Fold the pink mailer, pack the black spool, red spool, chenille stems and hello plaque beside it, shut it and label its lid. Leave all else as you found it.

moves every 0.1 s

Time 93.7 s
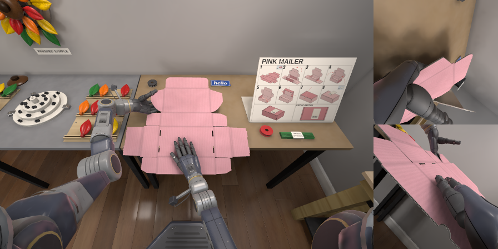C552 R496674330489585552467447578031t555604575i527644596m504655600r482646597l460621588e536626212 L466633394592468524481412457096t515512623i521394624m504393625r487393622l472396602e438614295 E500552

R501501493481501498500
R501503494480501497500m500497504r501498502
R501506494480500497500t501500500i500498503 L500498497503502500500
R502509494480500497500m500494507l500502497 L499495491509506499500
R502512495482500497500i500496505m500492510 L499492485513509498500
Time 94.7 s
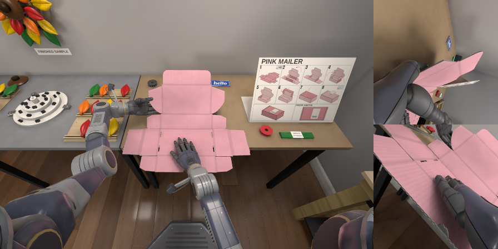C551 R496671326492597525466474590034t555604574i527648592m505659595r482649592l460623585e534628217 L465628382593465489467431435096t515512623i521394624m504392625r488392621l472395602e434610298 E500552

Ri500492509m499489513r500491511l499502496 L500498484512512505500
Ri499492510m499488514r500490511l499502495 L501499484513512506500m499502500r499502501l500503502
Ri499491510m499487514r500490511l499503494 L501500484513512508500l499501501
Rm499487515l499502497 L501501483512511508500m499503501r499503501l499500500
R501516496i500491510m500486515l500501498 L502501483512511508500l499499499
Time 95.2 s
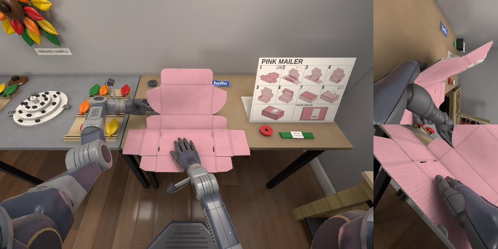C552 R496671327492596525466473590033t556604574i527646594m504657597r482647594l460624584e535628217 L465627373591483463460444427096t515512623i521394624m504392625r487392621l472398604e431607300 E500552

Ri499489511m500486515r500491510 L502502482513511508500i499501501l499498499
Ri499488512m500484516l500501499 L502503481513510508500i500500501m499504501l500497498
Rm500484517r500491510l500501499 L502506479514509507500r500503501e499513488
Rm500484517r500490511 L502508478514509507500l500498499e499515486
Ri499489511m500483517r500490511l500501499 L502509478515508506500e501516485
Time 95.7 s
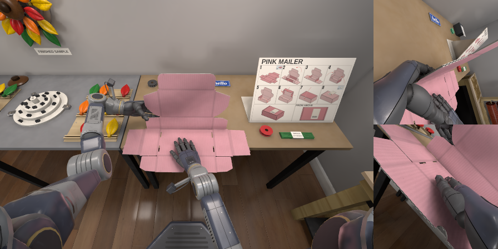C552 R496671327492596526466473590031t556604574i527644595m504656599r482646596l460624584e535628217 L465630362584508447454459421096t515512623i521395625m504393625r488393622l473398603e431613295 E500552

Ri499489511m500482517 L501509478515507505500r499503500
Ri499488511 L501509479516506503500
Ri499488511m500482517r500491509 L500510479517505502500
Ri499488512m499481517 L500510479517505501500m499503500
Ri499489511 L500511480516505500500r499502501
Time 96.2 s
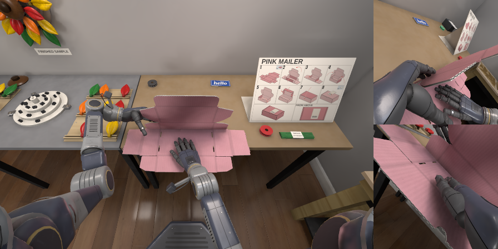C551 R496670327492596526466473590030t556604574i527643597m504655600r482645598l460625583e535628217 L465635352578531445447484417096t515512623i521396625m504394626r488394621l472396602e433621286 E500552

Rm500481517r501491509 L499512482516506500500
Rm500481517 L498511486513506500500r499502501
L500507492506504500500m499502500
Rm500481518r501491508
hold
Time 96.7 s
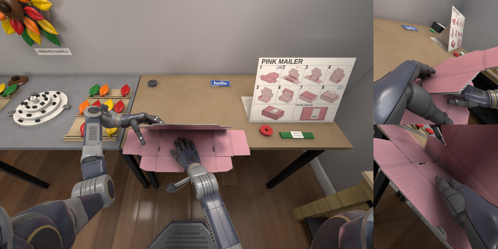C551 R496670327492596526466473590030t556604574i527643597m504654601r482644598l460625583e535628217 L464639346574541446441501419096t515512623i521396625m503395625r488393621l472396602e434624281 E500552

Rm499480518 L501501500r499502501
Rm499480518 L500503498502502500500m500501500
Rr501491509 L499508493508505500500
L498513489513508500500m500500501
Ri499490510 L498515489515509501500
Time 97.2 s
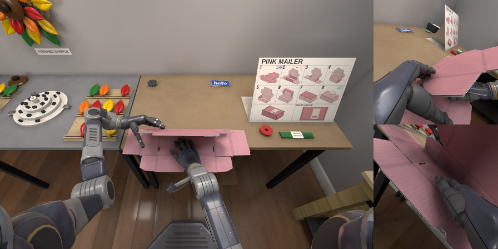C551 R496670327491596526466473590030t556604574i527643597m504654601r482644598l460625583e535628217 L463642344570547447436510424096t515512623i521396625m503395625r488393622l472396602e434625280 E500552

L498513492513508501500
Rr501492508
L501504498501502501500m500502500
Lr498504502
Rm500480518 Lr498505502
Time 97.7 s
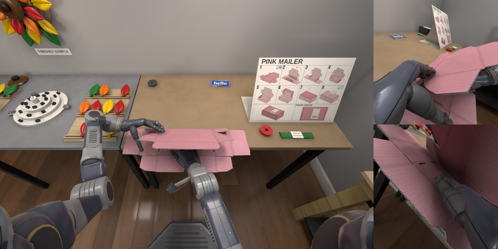C551 R496670327491596526466473590030t556604574i527643597m504654601r482644598l460625583e535628217 L462645342567554449431520431096t515512623i521396625m504392625r488391621l472396602e433625280 E500552

Ri499490510m500479518 L502502498
Ri499491510 Lm500503500r498506502
Lm500504500
Ri499491509r501493508 Lr499507502
Ri499491509m499478518 Lm501504501
hold
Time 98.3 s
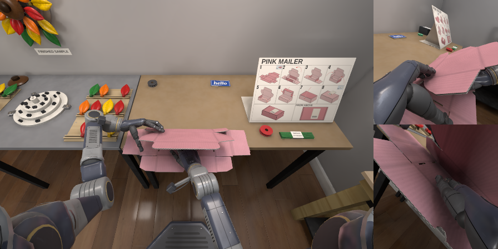C551 R496670327491596526466472590030t556604574i527643598m504654601r482644598l460625583e535628217 L462645342567554449431519430096t515512623i521396625m504393625r487392621l472396602e433625280 E500552

Rr501493507
Ri499492508r501492508 Lr499507502
Rm500478519r501493507 L502500500496499501500
Rr501494506 L504495505490495501500m500504501r499508501
Rm500477519 L505490510485492501500
Ri499492508m499477519 L505488512483491501500m499500500
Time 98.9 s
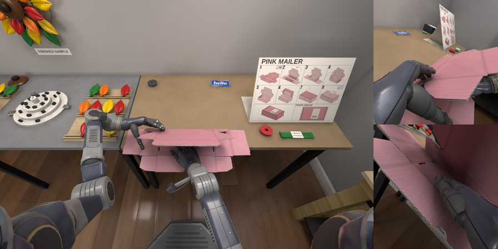C551 R496670327491596526466473590030t556604574i527643597m504654601r482645598l460625583e535628217 L463642344570548447436511424096t515512623i521396625m504397626r488397622l472396602e434625280 E500552

L504487514483490500500m500498500
Rm499477520 L504488516485489499500m500497499r499502501
L503490518487488498500r499501501
Ri499491508 L502492521489487496500r499500501
L501494524492485495500r499498500
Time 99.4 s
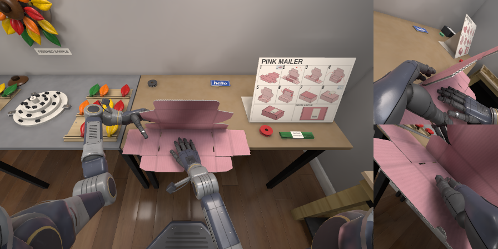C551 R496670327491596526466473590030t556604574i527643597m504654601r482645598l460625583e535628217 L465636353582532453453491412096t515512623i521396625m504394625r487397623l472396602e435623283 E500552

Rm500476520 L500495525496484494500
L493496522499484494500r500497499
Ri499492508m500476521 L477499517502485495500r501497499
Rr500494506 L462500512505487497500
Rm499475521 L453501507507489498500
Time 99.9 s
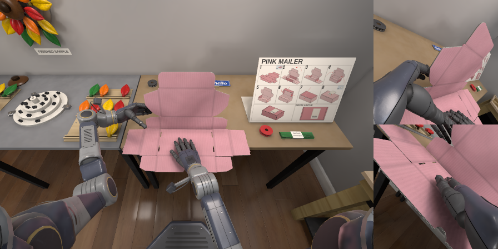C551 R496670327492596526466473590030t556604574i527643597m505654601r483645598l460625583e535628217 L456634365595523478479494402096t515512623i521396625m504394625r487394622l472396602e434624282 E500552

Ri499492509 L451501501508492499500
L456500492508496502500
Ri499491509 L468497483508501507500
L484494474507506511500
R502516496i499492508 L497493470505510513500
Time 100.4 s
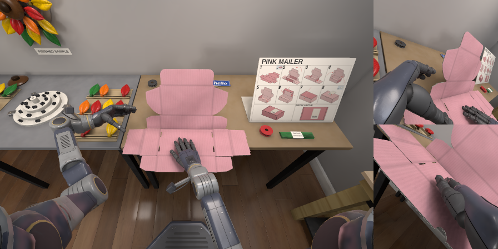C551 R496670327492596526466472590030t556604574i526643597m504654601r482644598l460625583e535628217 L436633358593533485482508402096t515512623i521396625m504394625r487394622l472396602e428624279 E500552

R501507499m500474521r501495505 L503493471505512513500
R500497502 L505494474506512513500
R500490503491500498500 L509496480508512512500
R502485497494499499500i500495504m500479515r500503498 L513498486508512511500
R507481482497498500500i501505495m500482512r500505495 L517500490509512510500
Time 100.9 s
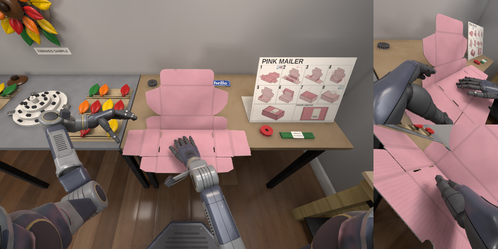C552 R496663327493598521465478591017t556604574i526635605m504637616r483641602l460625583e536629220 L439631345578556472459512410096t515512623i521396625m504394625r487394622l472396602e429626275 E500552

R511483467499496501500i501508492m500490506 L519501493510512509500
R515491459500494500500m500508495r500503496e510484461 L521502497510512508500
R517499455500492500500i500504496m500519487r499503497 L521502500510511508500
R518502452500491500500m500519486 L523503502510511508500
R519503451501491500500m500512489 L523504502510512508500e501499503
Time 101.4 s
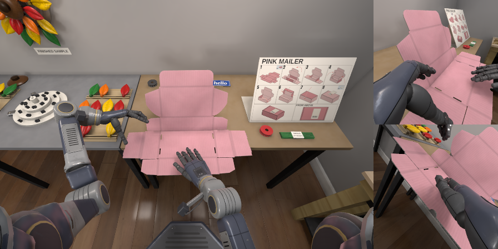C552 R504659305489597520455477586025t556604574i527643597m504644611r482645598l460625583e542619199 L449634344560574469438519424096t515512623i521396625m504394625r487394622l472396602e431626276 E500552

R519503450501492500500m500508492r500502498 L524504501511512508500e501499503
R519504451501492500500m500506494r500501499e548465466 L523504501511512508500
R517509456501492500500r500501499e552469477 L523504501511512509500
R514515466500494500500r500501499e545476488 L523504501511512509500
R508525481500497499500 L524504500510512508500
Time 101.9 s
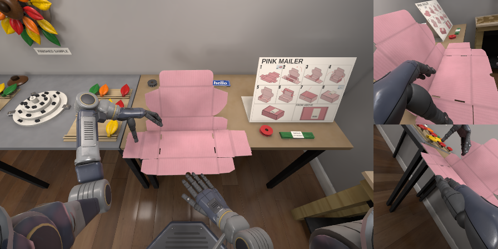C552 R512662283485597520444475579030t555604574i527644597m504653602r482646596l460625583e566602184 L459636345542587473420520443096t515512623i521396625m504394625r487394622l472396602e432625278 E500552

R502532494 L523505500510512508500
R500534502 L522505500511512508500
R501530507499500500500 L522504500511512508500
R502516518498500499500 L523504500511512508500
R503503527 L523504500511512508500
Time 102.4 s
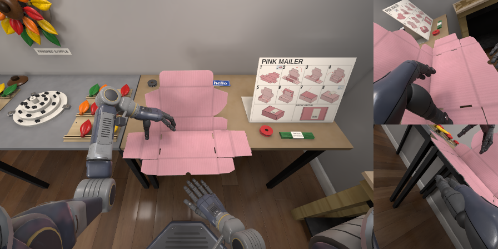C552 R513678284486597518442477578030t556604574i527644597m504653602r482647596l460625583e570610190 L472640346520597485406514470096t515512623i521396625m504394625r487394622l472396602e435625280 E500552

R504498528499500499500 L523505500511512508500
R502498522499500499500 L522507500510511508500
R501498511 L522513502510510508500
L521519503510509507500
R500499499 L517522504508506505500
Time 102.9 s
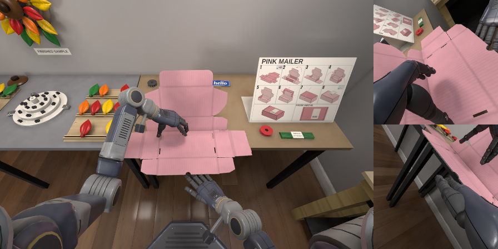C552 R515677294487598517442479579030t555604574i527644597m504653602r482647596l460625583e568616196 L484646349503600502400503492096t515512623i521396625m504394625r487394622l472396602e438624281 E500552

L512522504505503503500
L507520503503502501500
L503516501
L501512500501500500500
L500510499
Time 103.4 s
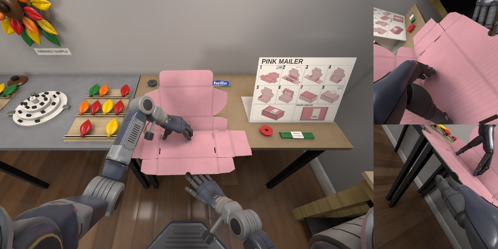C552 R514677294487598517442479579030t555604574i527644597m504653602r482647596l460625583e568616196 L488656351500600507400500496096t515512623i521396625m504394625r487394622l472396602e440626280 E500552

Rl500499501
Rl499500500
Rl500499500 Li500498499m500500501
Rl500500499
Li500497499m499500502
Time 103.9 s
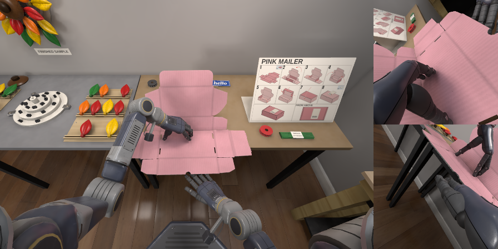C552 R515678294487598517442479579030t555604574i527644597m504653602r482647596l460623585e568616197 L488656351501600508400501496096t515512623i521397625m504394625r487394622l472396602e440626280 E500552

Rl500500501
Rl500499501
L500506499i500499500m499499501
L500508499
R498495500 Li500501500
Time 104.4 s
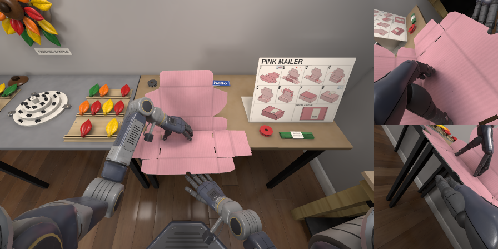C551 R515677294487598517442479579030t555604574i527644597m504653602r482647596l461621586e568616197 L488656351502600508400502496096t515512623i521394624m504394625r487394622l472396602e440626280 E500552

R494486499l499501499 L500508499
R491477498l500502499
R491473499l500502498
R492472502500502500500
R493473506500504500500r501500500l501498502 Lm499498500
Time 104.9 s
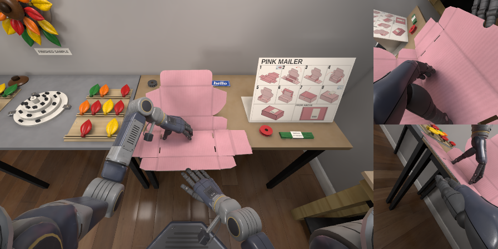C551 R511667294487598517443479580030t556604574i527644597m504653602r482645598l460622587e562615195 L488656352502600509400503496096t515513623i521394624m504394625r487394622l472396602e440626280 E500552

R494474512500505500500r501500499l500499500
R494477519501506500500r501501498l499502497 Lt502498501i500501501
R494482524501506500500m500501499r500502497l499504495
R494487527501506500500m500501498r500504495 Li500501500m500497501
R494493530501506500500m499502498r499506493e484518524 L499513498t502498501
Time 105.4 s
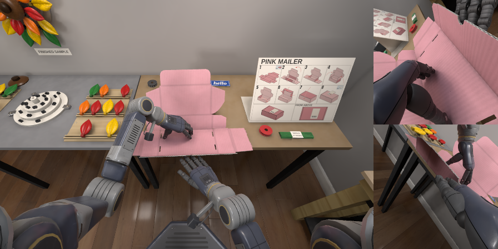C551 R507657302490598517452480585027t556604574i527644597m506648608r484638604l461621588e552620200 L488655352501600510400502495096t513513623i520394624m502394625r487394622l472396602e440626281 E500552

R494500531501506500500m498504496r499507492 Lt503498501i502501500m502497501
R495506529501506500500m497506494r498509490 Lt504498501i502502501m503497501
R496510524500506500500m497507492r498507492 Li501500500m504500501
R497511516500504500500m496507491r499501500
R499507507500502500500r500498503 Lt504500500i499499500m504501501
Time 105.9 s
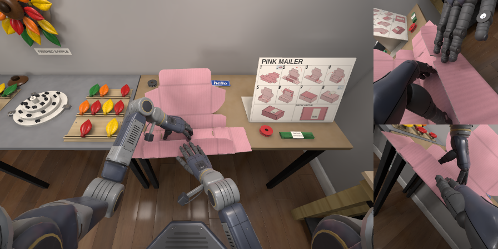C552 R504659315491598520461479589029t556604574i527644597m506652603r482648593l461621588e548627210 L488657352502600509400502495096t514511623i522395624m502391625r487394622l472396602e440626280 E500552

Rm496505493 Lm505502501
Rl500499501
Rm496503496l500502497 Lm505503501
Lm505503501
Lm505504501
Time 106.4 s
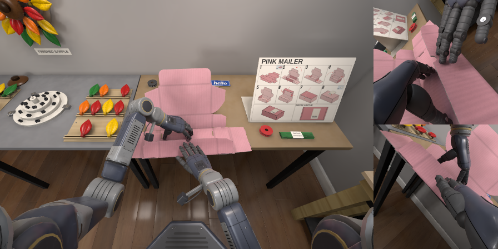C552 R504659315491598520461478589030t556604574i527644597m505654600r482645597l461620589e548627210 L488657352502600509400502495096t515512623i521394624m503391625r487394622l472396602e440626280 E500552

Rm496502497
hold
R503499497m495502498 Lm503505502
R507493487
R512490477499500500500m496502498 Lt504499500
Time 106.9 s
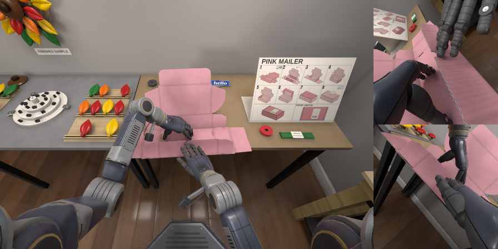C552 R506657311491598520461478589032t555604574i527644597m502657597r482645597l461621588e548625207 L488657352502600509400502495096t515512623i521394624m505392625r487394622l472396602e440626279 E500552

R517493469499497500500m498500500l499502497 Lm502506502
R521499466499495500500m499499502
R526506466499494500500m500498503 Lt504498501m501507502
R532508470499494500500m500496505 Lt504497501
R541506477500493500500m497494507 Lt504496501
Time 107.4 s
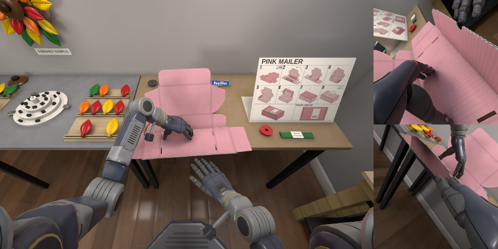C551 R520658295489598519452478585031t556604574i527644597m503655600r482645597l461620588e559612191 L488656352502600509400502495096t516512623i521394624m505391625r487394622l472396602e440626280 E500552

R546501484501492501500m499497504 Lm501508502
R547499490501492501500m501499501 Lt502495501
R546499498502495501500e558472506 Lt502496501m501509502
R544500511504500501500m501500500e544479511
R539501522504505502500e520495510 Lt501497500
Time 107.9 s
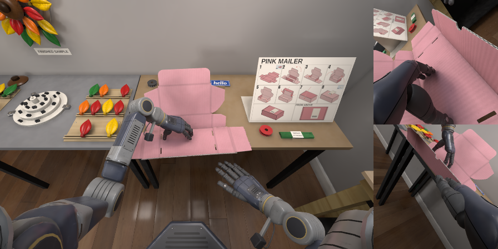C552 R545657295485596523445472579030t556604574i527644597m504654602r482645597l461620588e591598192 L488656352502600509400502496096t517511623i521394624m505392625r487394622l472396602e439626280 E500552

R532502527504508503500e502509508 Lm501510502
R524502526504508503500e497514508
R517502520504506502500 Lt502496501m500510502
R511501513503504501500m500501499 Lt501496501
R505500506501503500500m500501498 Lm500511502
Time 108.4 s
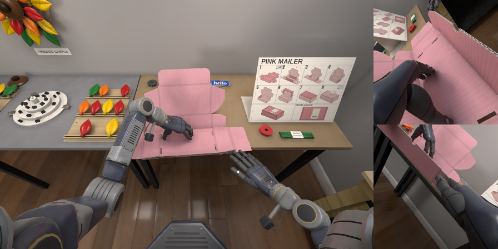C552 R555658306483594530456465583030t556604574i527644597m505654602r482645597l461621588e592602196 L488656352502600509400502496096t516512622i521394624m504393625r487394622l472396602e439626280 E500552

Rm500501498
Rm500501498 Lt500495501m501511502
Rm500499500
Rm500499501
hold
R498501500m500501500 Lt500496501
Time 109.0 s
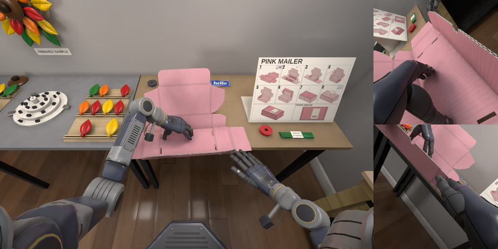C552 R555658306484594531456465583030t556604574i527644597m504654601r482645597l460621588e591603196 L488656352501600509400502496096t516511622i521394624m504393625r487394622l472396602e439626280 E500552

Rm500500501 Lm501512502
Rm500499502
Lt499496501
Rm500499500 Lm502512503
Rm500500499 Lt499495501
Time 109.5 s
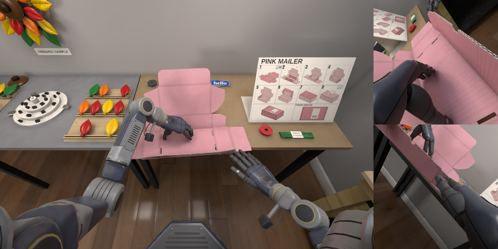C551 R555658306484594531456465583030t556604574i527644597m504653602r482645597l460621588e591603196 L488656352502600509400502496096t516511622i521394624m504393625r487394622l472396602e439626280 E500552

Rt500500501i500498502m501500500
Rt500495507i501491509m500476519r501490509l500499500
Rt496488513i502485514m501420522r503448524l502478514
Rt488482517i502474519m501391484r506404502l511435510
Rt478480513i502479514m501416445r507407454l517420477 Lm501513502
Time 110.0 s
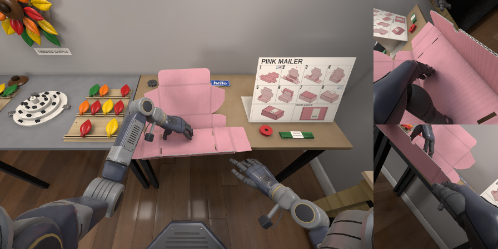C552 R555658306484594530456466583000t548590590i529623615m505555610r486568615l468575605e591603196 L488656352502600509400502495096t516511622i521394624m504393625r487394622l472396602e440626280 E500552

Rm501463445r506445442l513443454 Lt499496501
Rt489492503i500491504m500495473r502487461l508481457
Rt498497500m500500493l503499483
Rt500498501m500501495r500501494l501501495
Rl500500497
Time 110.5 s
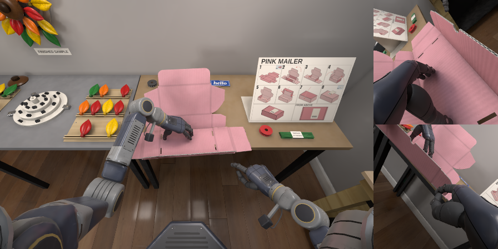C552 R555658306484594530456466583000t533579594i529610621m505540565r490537561l478537557e591603196 L488656352502600509400502495096t516511622i521394624m504393625r487394622l472396602e439626280 E500552

Rt500499500
Rl500500498 Lt498496501
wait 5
Lm502513501
hold
hold
Lt499496500
hold
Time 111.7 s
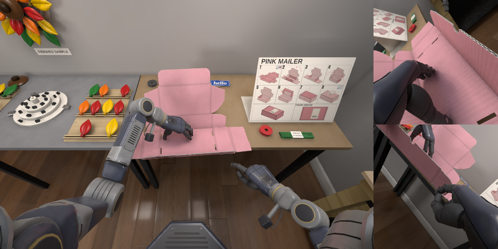C551 R555658306484594530456466583000t533578594i529610621m505540564r491538559l478538554e591603197 L488656352502600509400502495096t515511623i521394624m504396625r487394622l472396602e440626280 E500552

Lm501510502
Lt499496501m501509502
Lm501508503
hold
Lm501507503
Lm501506502
hold
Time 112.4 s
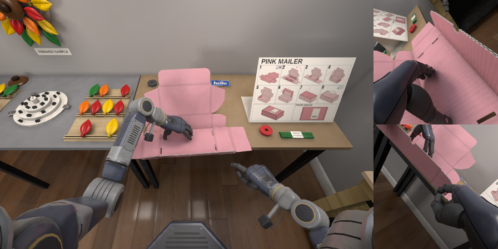C551 R555658306484594530456466583000t533578594i529610621m505540564r491538559l478538554e591603197 L488656352502600509400503496096t515509623i521394624m504396626r487394622l472396602e440626280 E500552

Lm500505502
hold
Lm500504502
Lt500497501m500504501
Lm500503501
hold
Lm500502501
hold
Lm500501501
Lt501498500
Lm500501501
Lt501499500m500500501
hold
hold
Lm500499501
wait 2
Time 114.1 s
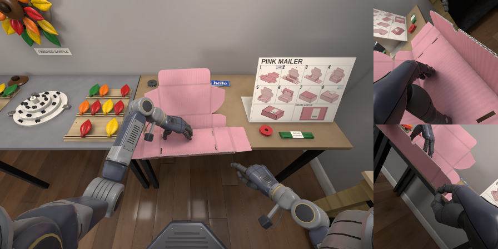C551 R555658306484594530456466583000t533578594i529610621m505540564r491538559l478538554e591603197 L488656352502600509400502496096t515509623i521394624m504395626r487394622l472396602e440626280 E500552

Re495503499 Lt501499500m500498500
Re482510496
Re471516495
R499500501e467518496 Lt502499500
Re466517499 Lm499497501
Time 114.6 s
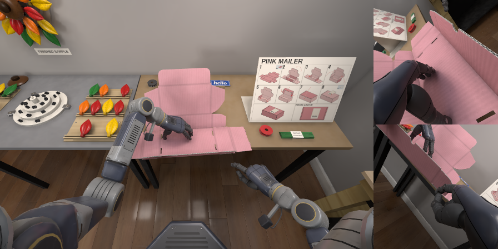C551 R555658307484594531456466583000t533578594i529610621m505540564r491538559l478538554e580609195 L488656352501600509400502496096t515509622i521394624m504395625r487394622l472396602e440626280 E500552

Re466515501
Re466514503
Re467514505
Re469513506
Re470511508
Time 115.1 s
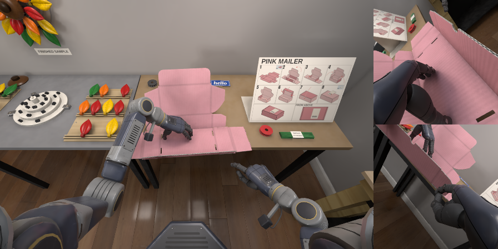C551 R555658307484594531456466583000t533578594i529610621m505540564r491538559l478538554e562616196 L488656352501600509400502496096t515509622i521394624m504395625r487394622l472396602e440626280 E500552

Re470510509 Lm500497501
Re471509511
Re473509512 Lm499496500
Re475508512 Lt502500501
Re476506513
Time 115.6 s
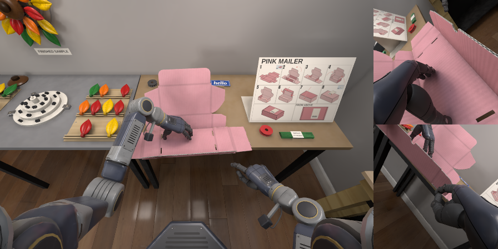C551 R555658307484594530456466583000t533578594i529610621m505540564r491538559l478538554e547621201 L488656352501600509400502496096t515508623i521394624m504395625r487394622l472396602e440626280 E500552

Re477505514 Lt503500500
R501495500e481505514 L501507497498499502500t503500500
R505482500e491506512 L503502495498497502500m499495500
R509469502 L506496494499495502500
R512460505498500499500 L507490493499494501500t499502500m501496500
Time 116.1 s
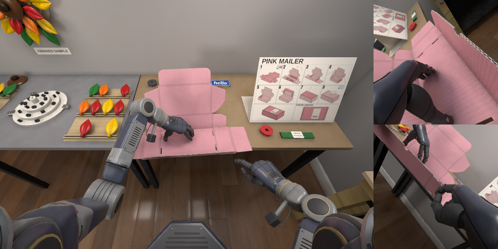C552 R558648307484594530456466583000t533578594i529610621m505540564r491538559l478538554e539624207 L489655349500600507400501491096t518508623i521394624m503390625r487394622l472396602e440626278 E500552

R513460512495499498500 L506488494500495501500t498503500m501501500
R513469525491498495500e529526561 L502493496t498503500m501503500
R512479536488499493500e529523579 L500498498500499500500
R509485542486499493500e519513589 L500500500t499501500m500502500
R509487544486499493500e512501590
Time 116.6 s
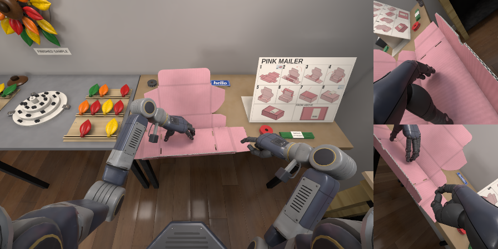C552 R564635323494599510451488587000t533578594i529610621m505540564r491538559l478538554e550636243 L490653348499600507401500487096t516512623i521394624m504393625r487394622l472396602e440627277 E500552

R510487546486499492500 Lm500501500
R509488547485499491500
R508496548488499492500
R504506548492499495500
R501516546
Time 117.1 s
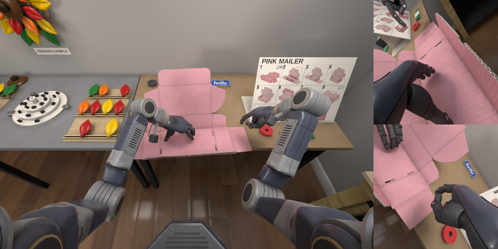C552 R568634349506599487450514585000t533578594i529610621m505540564r491538559l478538554e554627279 L490653348499600507401500487096t515513623i521394624m504393625r487394622l472396602e441627277 E500552

R498522542500500499500
R497527532
R498529522
R499530511
R499528502
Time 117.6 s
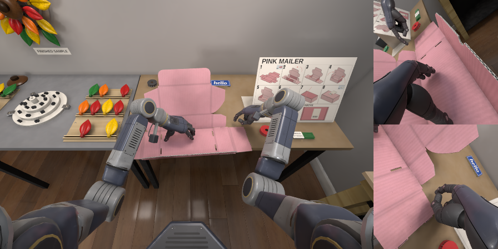C552 R567650362507599487450515585000t533578594i529610621m505540564r491538559l478538554e555625283 L490653348499600507401500487096t515513623i521394624m504393625r487394622l472396602e441627276 E500552

R499523498
R500516497
R501509492
R501504484
R501501478
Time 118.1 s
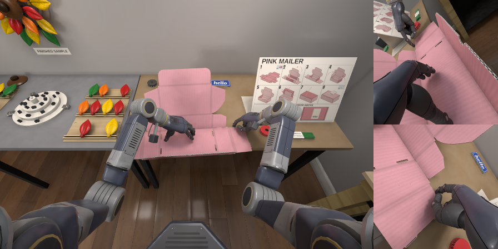C552 R567656357507599488450514586000t533578594i529611621m505540564r491538559l478538554e554628277 L490653348499600507401500487096t515513623i521394624m504393625r487394622l472396602e441627276 E500552

R501499475i500499501
R501486483
R501472495
R500468501
R499472501
